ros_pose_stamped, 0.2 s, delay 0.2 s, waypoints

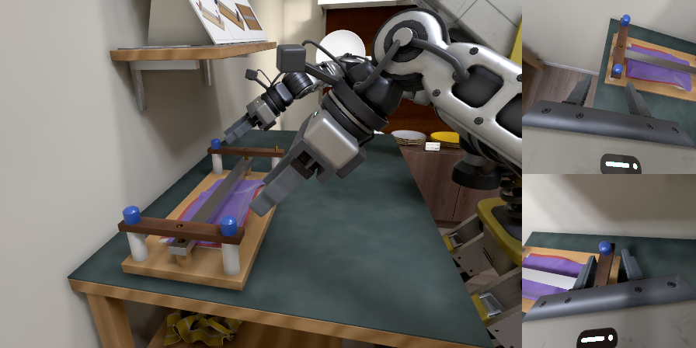R 600 -1 116, 77 28 -57, 34 -94 0, 45. L 413 396 170, 67 0 -74, 0 -100 0, 60. Base. Camera 335 738 342, 23 -89 -39, -97 -23 -3
right_pose: {position: {x: 0.6004, y: -0.0011, z: 0.1164}, orientation: {x: -0.874, y: -0.150, z: -0.455, w: 0.080}}
right_gripper: {position: 0.0454}
left_pose: {position: {x: 0.4131, y: 0.3960, z: 0.1699}, orientation: {x: 0.933, y: 0.002, z: 0.360, w: 0.000}}
left_gripper: {position: 0.0600}
base: {forward: 0.0000, left: 0.0000, turn_left: 0.000}

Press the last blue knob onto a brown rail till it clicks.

right_pose: {position: {x: 0.5940, y: -0.0115, z: 0.1166}, orientation: {x: -0.873, y: -0.153, z: -0.456, w: 0.077}}
left_pose: {position: {x: 0.4133, y: 0.3961, z: 0.1700}, orientation: {x: 0.932, y: 0.002, z: 0.363, w: 0.000}}
base: {forward: -0.0004, left: 0.0000, turn_left: 0.000}
